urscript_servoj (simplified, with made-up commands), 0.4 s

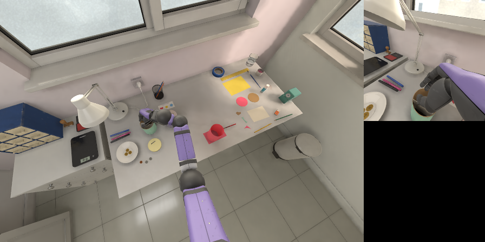R joints 12 29 70 -59 -48 51, 614 84 201, -3 47 -88, 99 14 5, 18, tips 15 31 122, 21 64 123, 4 64 123, -12 65 120, -28 66 108. Torso joints 362. Base. Camera 254 -23 881, 36 -16 -92, -40 -92 0
servoj([0.2153, 0.5091, 1.2247, -1.0309, -0.8330, 0.8831])
rq_move(207)
set_thumb([0.015, 0.031, 0.122])
set_index([0.021, 0.064, 0.123])
set_middle([0.004, 0.064, 0.123])
set_ring([-0.012, 0.065, 0.120])
set_little([-0.028, 0.066, 0.108])
set_torso([0.362])
set_base([0.000, 0.000, 0.0000])

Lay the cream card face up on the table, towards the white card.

servoj([0.2174, 0.5166, 1.2457, -1.0600, -0.8471, 0.9195])
rq_move(208)
set_little([-0.028, 0.067, 0.108])
set_torso([0.322])
